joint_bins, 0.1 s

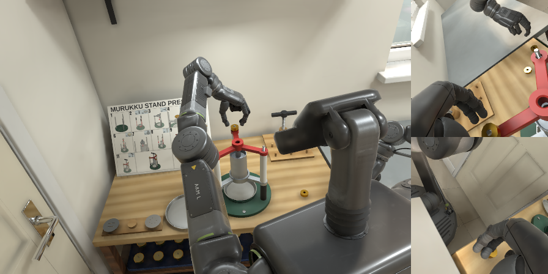R joints 68 100 -71 125 126 -71 -85, 262 -338 57, 0 0 -100, -18 98 1, 44, tips 15 17 124, 23 76 125, 6 76 125, -10 40 66, -21 39 59. L joints 111 -8 -69 19 112 -99 -72, 586 -51 262, 0 0 -100, 30 95 0, 35, tips 15 -22 124, 24 -72 125, 6 -72 125, -10 -41 66, -21 -39 60. Torso joints 199. Base. Camera -173 287 794, 78 -23 -58, -36 -93 -11

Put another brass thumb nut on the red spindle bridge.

128 128 128 128 128 128 128 117 128 128 128 128 128 128 128 128 128 128 128 128 128 128 128 128 129 128 131 128 129 130 92 128 128 128 128 128 128 128 128 128 128 128 128 128 128 128 128 128 128 128
